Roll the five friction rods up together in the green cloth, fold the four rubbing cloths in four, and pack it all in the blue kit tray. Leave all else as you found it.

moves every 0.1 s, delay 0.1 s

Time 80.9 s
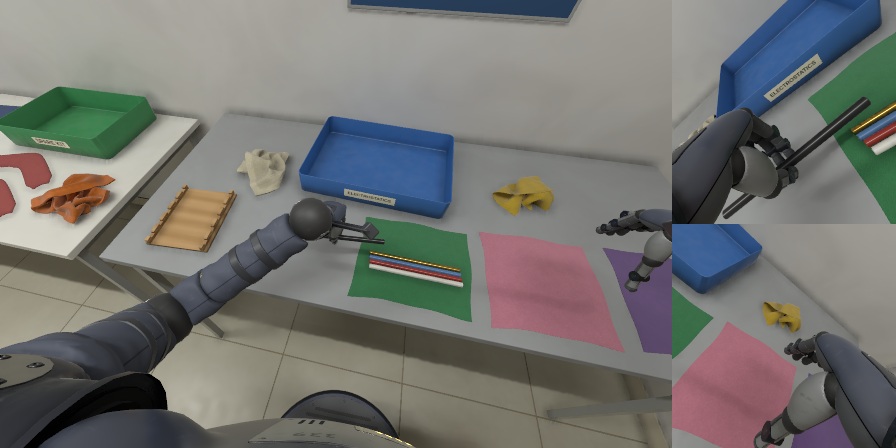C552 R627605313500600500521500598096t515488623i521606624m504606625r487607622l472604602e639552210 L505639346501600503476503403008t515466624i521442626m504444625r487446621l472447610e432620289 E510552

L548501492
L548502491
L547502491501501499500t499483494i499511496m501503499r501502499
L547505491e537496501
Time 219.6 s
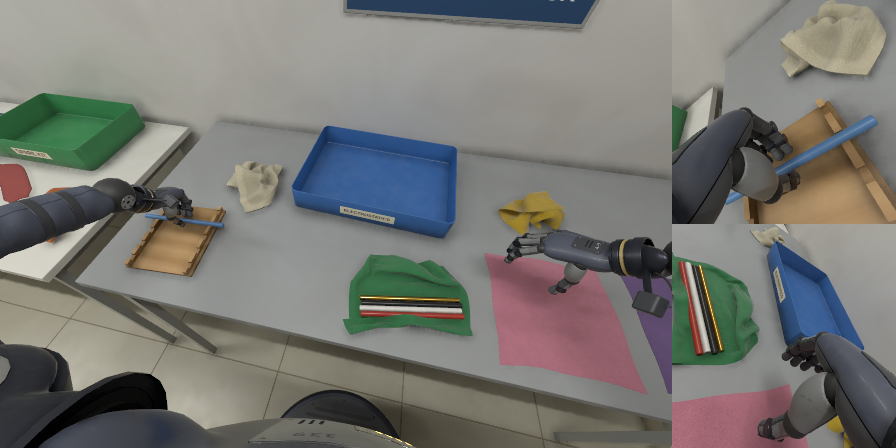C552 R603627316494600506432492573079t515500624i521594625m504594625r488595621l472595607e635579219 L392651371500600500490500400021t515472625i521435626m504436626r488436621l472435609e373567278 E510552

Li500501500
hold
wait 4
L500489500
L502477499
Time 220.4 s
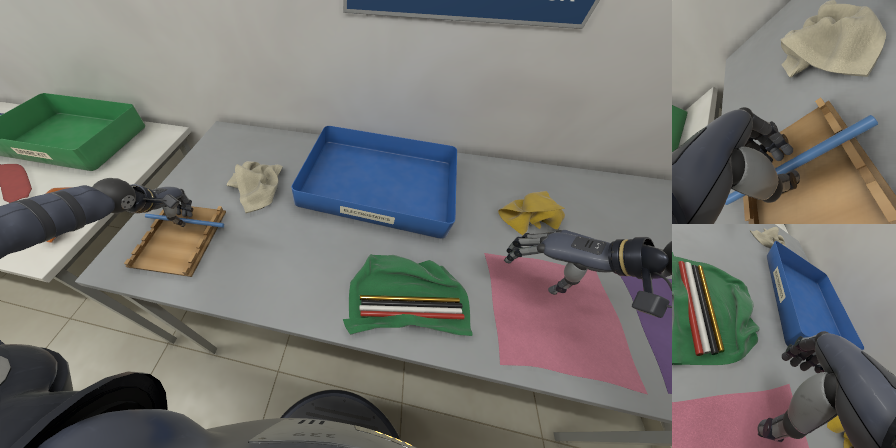C552 R603627316494600506432492573079t515500624i521594625m504594625r488595621l472595607e635579219 L392651371500600499490499400020t515471625i521436626m504436626r488435621l472433609e372566277 E510552

L511471495500501500500
L522471491500502499500
L532478488
L538486486500501500500
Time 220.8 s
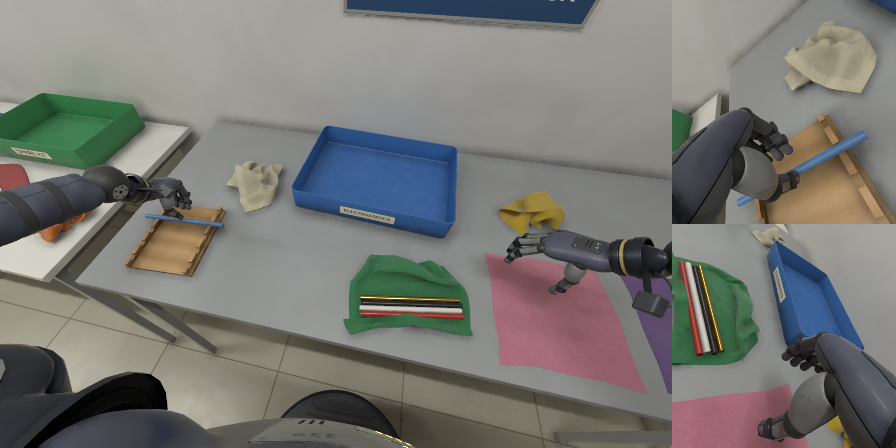C552 R603627316494600506432492573079t515500624i521594625m504594625r488595621l472595607e635579219 L398639368500600500489500401020t515471625i521436626m504436626r488435621l472433609e370562274 E510552

L541493485
L541497485
L541500485
L541500484
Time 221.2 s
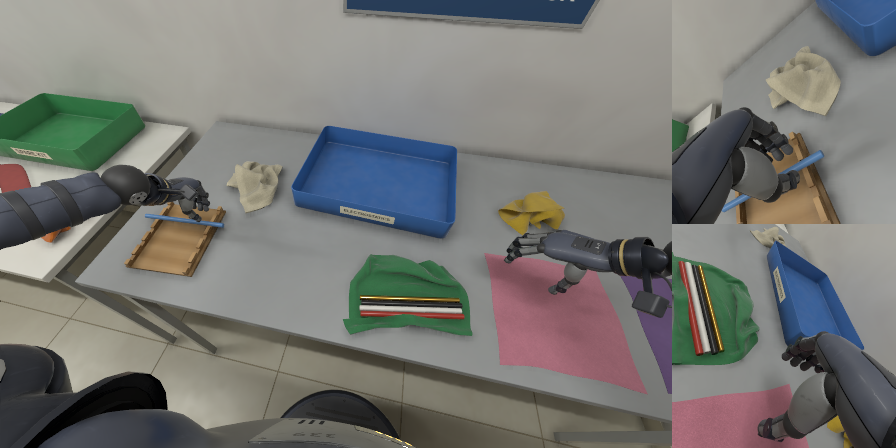C552 R603627316494600506432492573079t515500624i521594625m504594625r488595621l472595607e635579219 L416636362500600500488500401020t515471625i521436626m504436626r488435621l472433609e370563274 E510552

L542500484501499500500
L542500485
L542500485e509509515
L541500484500499500500
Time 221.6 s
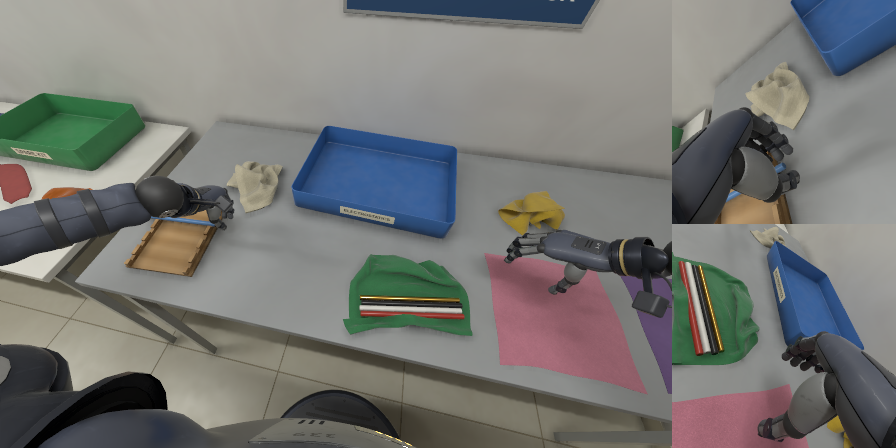C552 R603627316494600506432492573079t515500624i521594625m504594625r488595621l472595607e635579219 L434636355500600501489501401020t515471625i521436626m504436626r488435621l472433609e373567279 E510552

L541500485
L542501484
L542500484500499500500
L542500484
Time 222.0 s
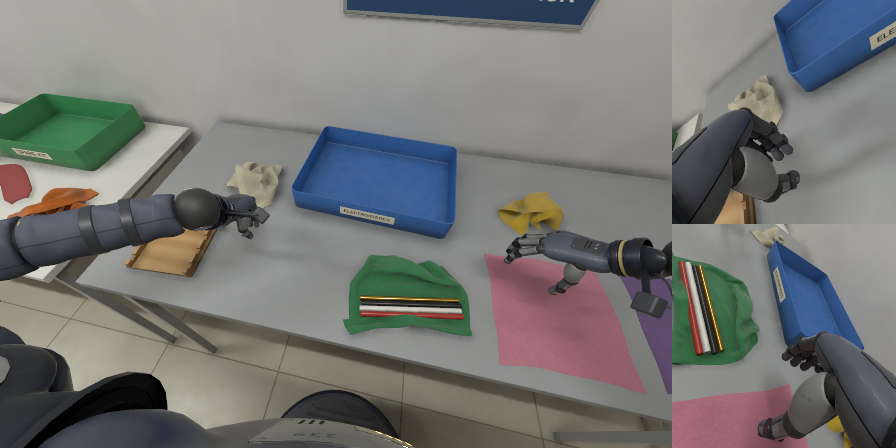C552 R603628316494600506432492573079t515500624i521594625m504594625r488595621l472595607e635579219 L452637349500600502490502400020t515471625i521436626m504436626r488435621l472433609e380575287 E510552

L542500485e524518523
L542501485500499500500e526518523
L542500485e529520522
L542500485e532520521
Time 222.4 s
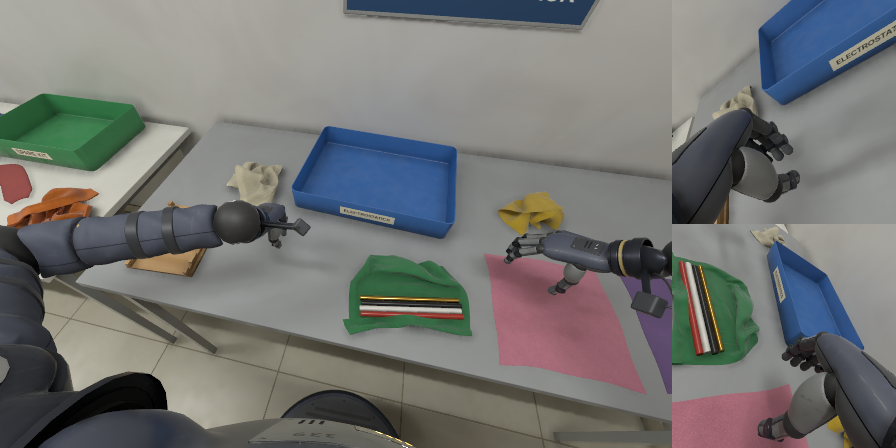C552 R603628316494600506432492573079t515500624i521594625m504594625r488595621l472595607e635579219 L471637342500600502492502400020t515471625i521436626m504436626r488435621l472433609e392583297 E510552

L541500485501499500500e535520520
L541500485e537519518
L541501485e540518517
L541501485500499500500e542517515
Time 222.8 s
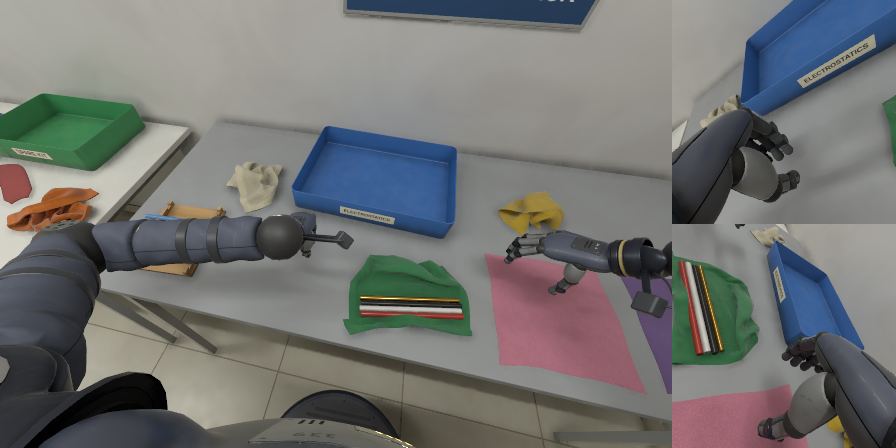C552 R603628316494600506432492573079t515500624i521594625m504594625r488595621l472595607e635579219 L489637336500600503493503400020t515471625i521436626m504436626r488435621l472433609e408591305 E510552

L542500485e544516513
L542500485e545514510
L542501485500499500500e546512507
L542501485e546510505
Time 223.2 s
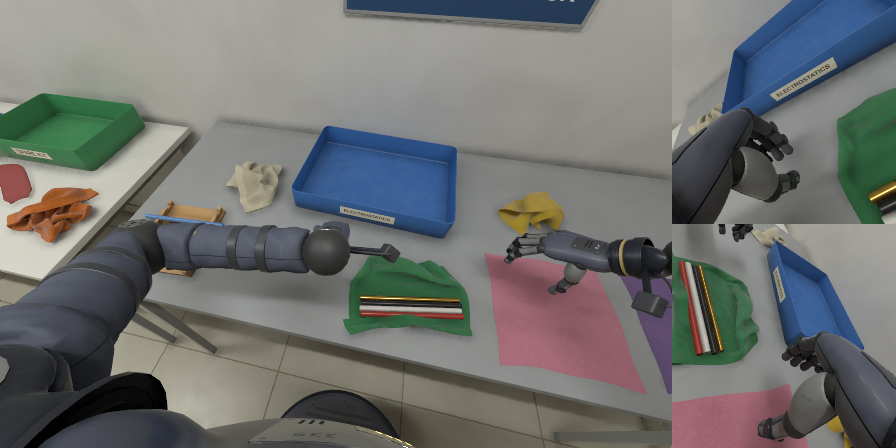C552 R603628316494600506432492573079t515500624i521594625m504594625r488595621l472595607e635579219 L507637329500600503495503400020t515471625i521436626m504436626r488435621l472433609e427597310 E510552

L542501485501499500500e546509503
L541501485e545508500
L541502485e545507497
L542504486500499499500e544505495
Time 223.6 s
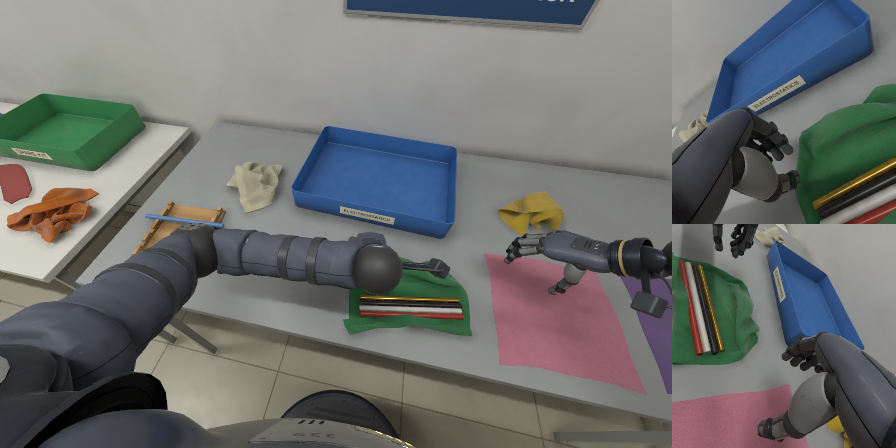C552 R603628316494600506432492573079t515500624i521594625m504594625r488595621l472595607e635579219 L525638323500600503496503400020t515471625i521436626m504436626r488435621l472433609e447601310 E510552

L541509486
L538515487
L529524490500500500500
L520530493
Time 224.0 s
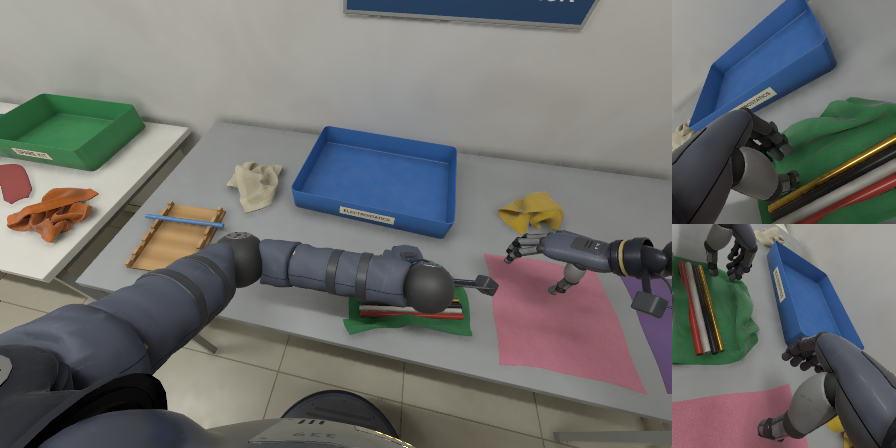C552 R602628316494600506432492573079t515500624i521594625m504594625r488595621l472595607e635579219 L542643318501600503497503400020t515471625i521436626m504436626r488435621l472433609e463604306 E510552

L509527496
L502519499e501504496
L499510500
hold
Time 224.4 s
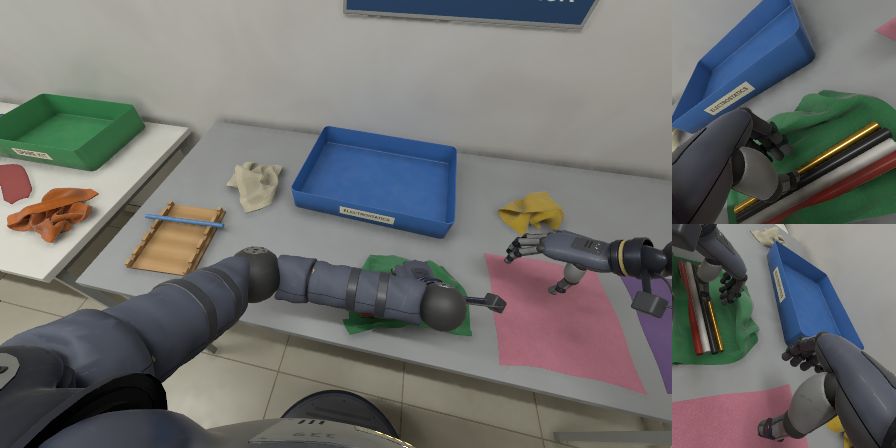C552 R603628316494600506432492573079t515500624i521594625m504594625r488595621l472595607e635579219 L546653316500600503497503400020t515471625i521436626m504436626r488435621l472433609e465606303 E510552

hold
hold
L500501501
L500502501
L500503501
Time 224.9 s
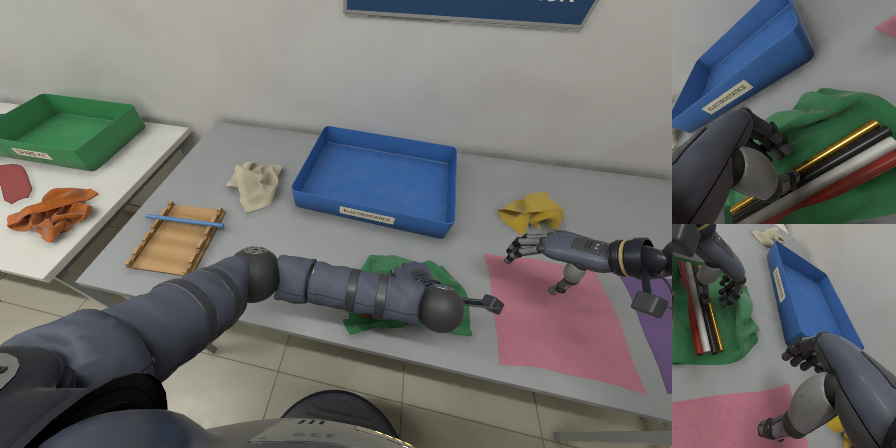C552 R603628316494600506432492573079t515500624i521594625m504594625r488595621l472595607e635579219 L546654316500600503497503400020t515471625i521436626m504436626r488435621l472433609e465607303 E510552

L500503501
L499504501t500501500
L499505501
L500505501t500503501
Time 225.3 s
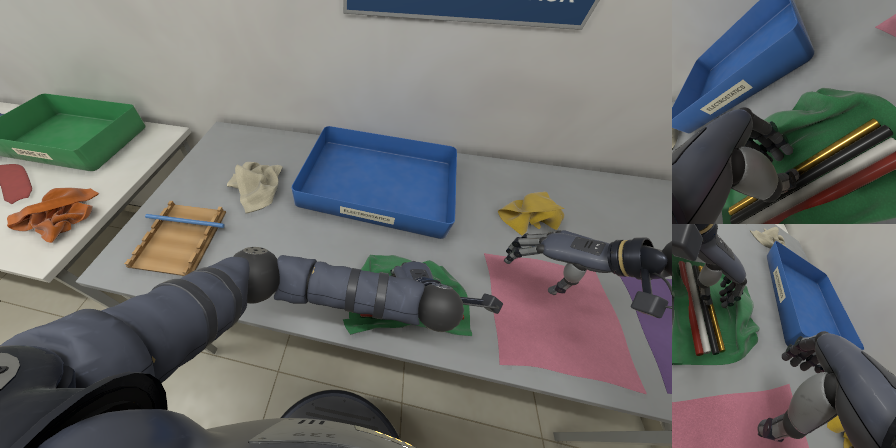C552 R603628316494600506432492573079t515500624i521594625m504594625r488595621l472595607e635579219 L546654317501600503497503400017t515468624i521436626m504436626r488435621l472433609e465607303 E510552

L500504501t500504501
L500502502
L499503503t501503500
L499504503
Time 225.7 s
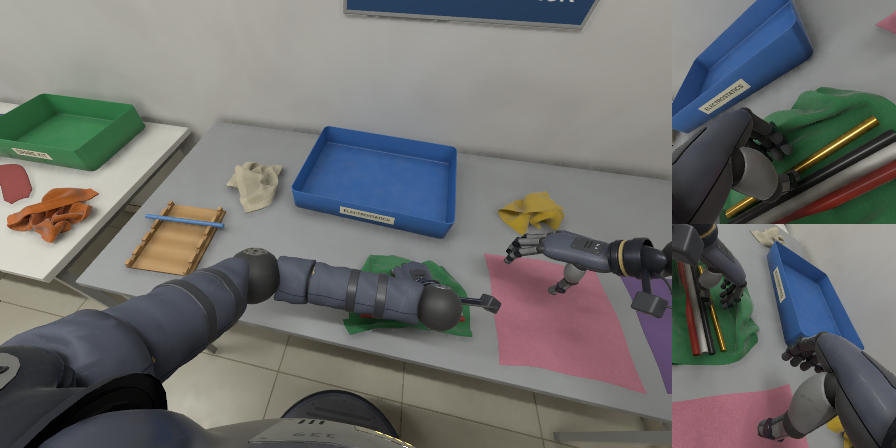C552 R603628316494600506432492573079t515500624i521594625m504594625r488595621l472595607e635579219 L546656318501600503497503400021t515471625i521436626m504436626r488435621l472433609e465607303 E510552

L500503502
L500503501
L500502500t500499500
Lt500498500
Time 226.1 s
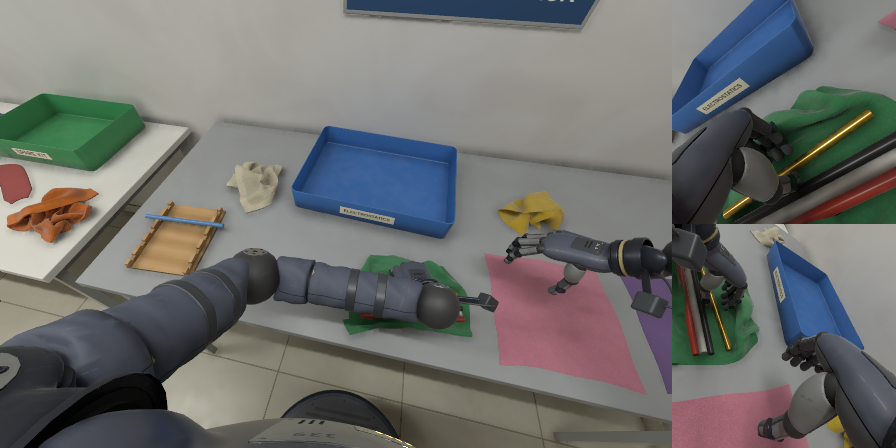C552 R603628316494600506432492573079t515500624i521594625m504594625r488595621l472595607e635579219 L546657318500600503497503400022t515473624i521436626m504436626r488435621l472433609e465607302 E510552

hold
hold
hold
Lt500494500i500506500m500506500r500504500l501506500
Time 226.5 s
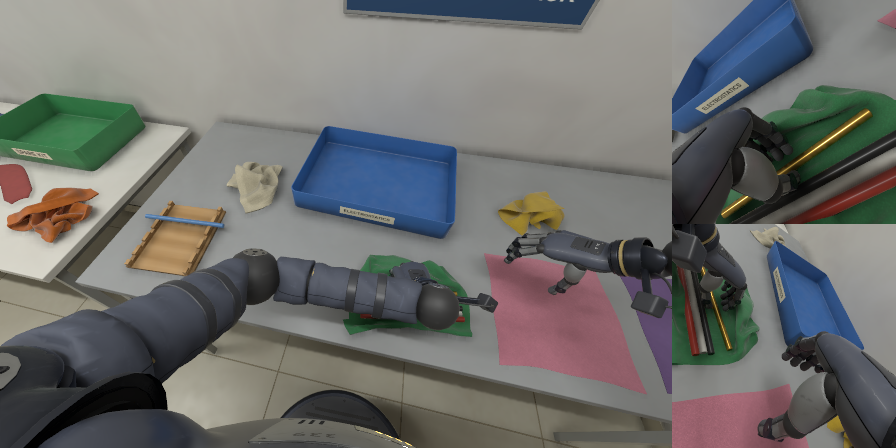C552 R603628316494600506432492573079t515500624i521594625m504594625r488595621l472595607e635579219 L546657318500600503497503400021t515472625i521436626m504436626r488435621l472433609e465607303 E510552

hold
Lt500494500i500507500m500506500r500504500l500506500
L500501500t500494500i500507500m500506500r500504500l500505500
Lt500499499i500502499m500506499r500504500l500505500
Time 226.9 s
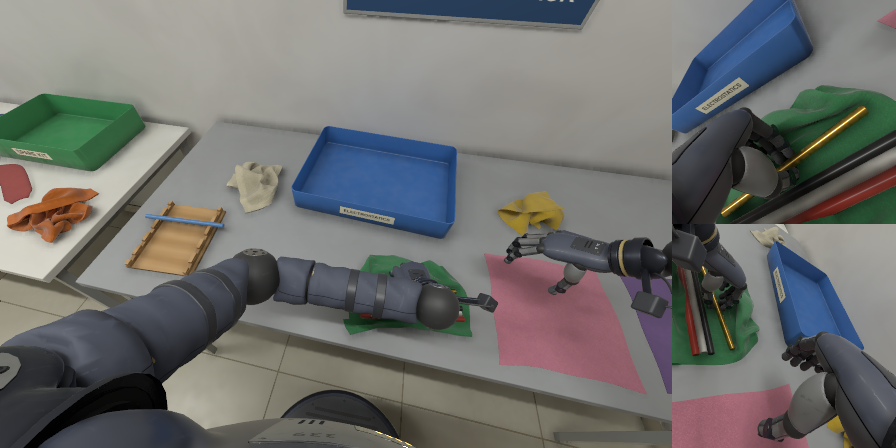C552 R603628316494600506432492573079t515500624i521594625m504594625r488595621l472595607e635579219 L546657318501600503497503400010t515467625i521442626m504442626r488440621l472440609e465607303 E510552

Lt500496499i500505499m500502499r500506500l500508500
Lt501488496i500508497m500504498r500510500l500507500
Lt501481495i500511497m500505498
Lt502478493i499513495m500506497r500505499
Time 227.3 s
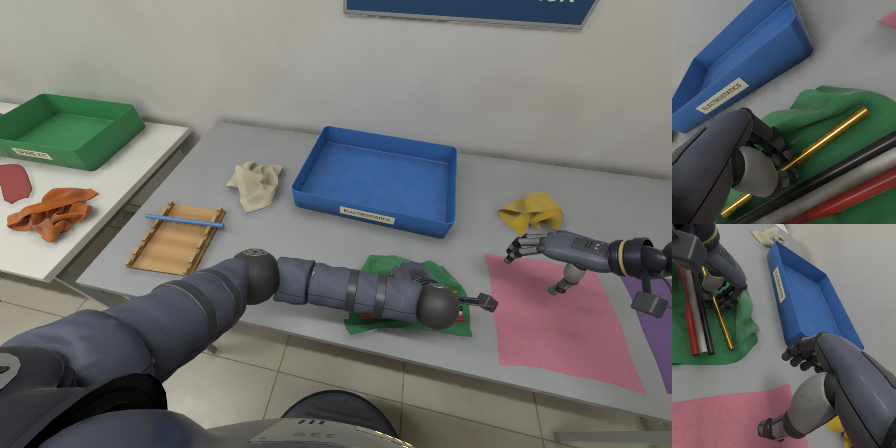C552 R603628316494600506432492573079t515500624i521594625m504594625r488595621l472595607e635579219 L546657318501600503497503400008t515467625i521444626m504444626r487447622l472448610e465607303 E510552

Lr501504498
hold
Lm501505498
hold
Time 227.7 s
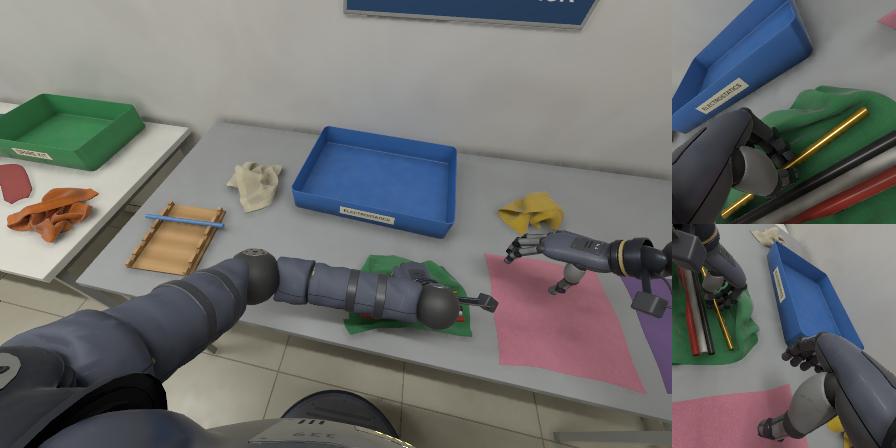C552 R603628316494600506432492573079t515500624i521594625m504594625r488595621l472595607e635579219 L546657318500600503497503400007t515467625i521445626m503445625r487448622l472449609e465607303 E510552

hold
hold
L500491500
L499480500
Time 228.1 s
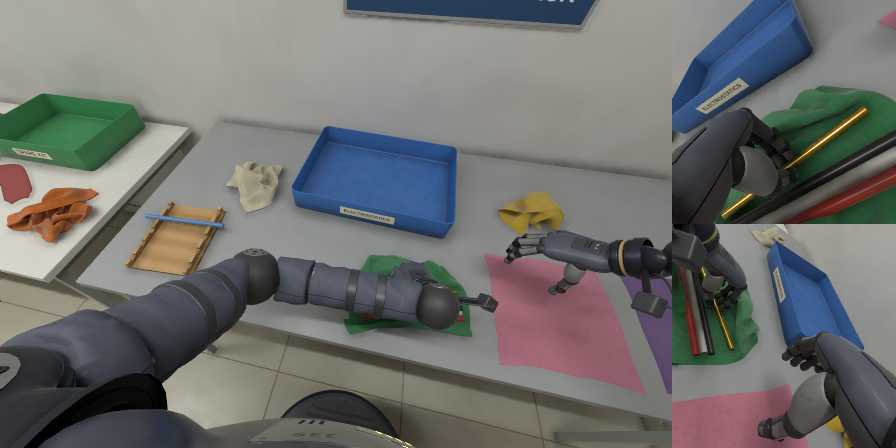C552 R603628316494600506432492573079t515500624i521594625m504594625r488595621l472595607e635579219 L546657318500600503497503400007t516467625i521445626m504445625r487449622l472449609e465607303 E510552

L495470502500501500500e495489511
L488467505499503500500t501488495i500508497l500501500e488486515
L479469508498504500500
L478479508499503500500r500499500l500498500
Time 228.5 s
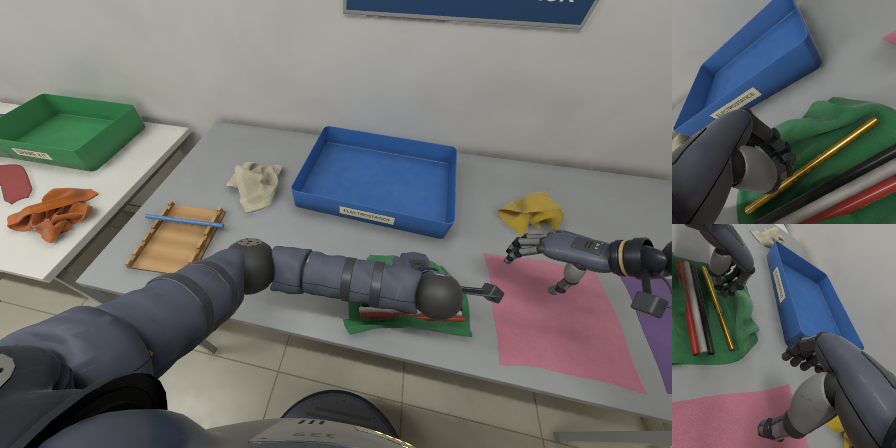C552 R602628316494600506432492573079t515500624i521594625m504594625r488595621l472595607e635579219 L543644320501600502494503400000t515457622i521448625m504449624r488452620l472450609e459602308 E510552

L487490505
L497498501
hold
L501500500t501493498i499507498m500501500
